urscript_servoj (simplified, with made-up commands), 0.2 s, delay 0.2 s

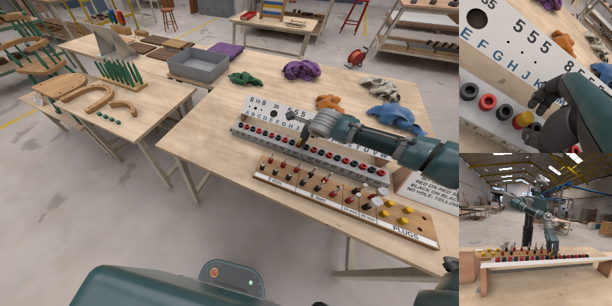R joints 88 45 -106 93 47 -58 81, 651 -193 97, 5 2 -100, 97 -26 4, 28, tips 14 25 124, 23 69 125, 5 66 125, -10 42 58, -22 41 52. Torso joints 737. Base. Camera 128 13 611, 59 13 -79, 22 -98 0
servoj([1.5378, 0.7922, -1.8455, 1.6157, 0.8205, -1.0204, 1.4072])
rq_move(181)
set_thumb([0.014, 0.025, 0.124])
set_index([0.023, 0.069, 0.125])
set_middle([0.005, 0.066, 0.125])
set_ring([-0.010, 0.042, 0.058])
set_little([-0.022, 0.041, 0.052])
set_torso([0.737])
set_base([0.000, 0.000, 0.0000])

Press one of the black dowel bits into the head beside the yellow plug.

servoj([1.6017, 0.9811, -1.8778, 1.8518, 0.8281, -1.0073, 1.3084])
rq_move(154)
set_thumb([0.015, 0.021, 0.124])
set_index([0.023, 0.073, 0.125])
set_middle([0.006, 0.073, 0.125])
set_ring([-0.010, 0.040, 0.065])
set_little([-0.022, 0.040, 0.058])
set_base([0.000, 0.000, -0.0003])
